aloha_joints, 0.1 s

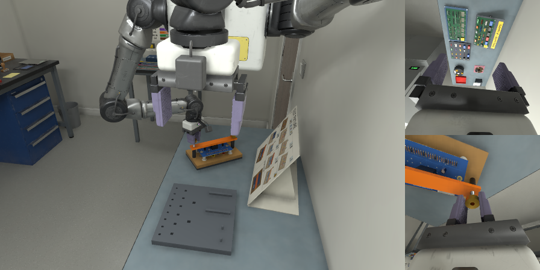R joints 8 30 -127 117 -10 -88 -123, -109 -127 126, 0 0 -100, 91 -41 0, 26. L joints 110 19 -107 74 -69 85 -128, 609 90 606, 0 0 -100, 0 100 0, 94. Torso joints 749. Base. Camera 948 179 779, -84 -21 -50, -24 97 0
[1.924, 0.330, -1.873, 1.300, -1.200, 1.492, -2.236, 1.00, 0.144, 0.518, -2.216, 2.048, -0.181, -1.540, -2.148, 0.28, 0.749, 0.000, 0.000, 0.000]

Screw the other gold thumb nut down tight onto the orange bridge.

[1.924, 0.330, -1.873, 1.300, -1.200, 1.492, -2.236, 1.00, 0.145, 0.518, -2.216, 2.040, -0.180, -1.531, -2.147, 0.19, 0.749, 0.000, 0.000, 0.000]
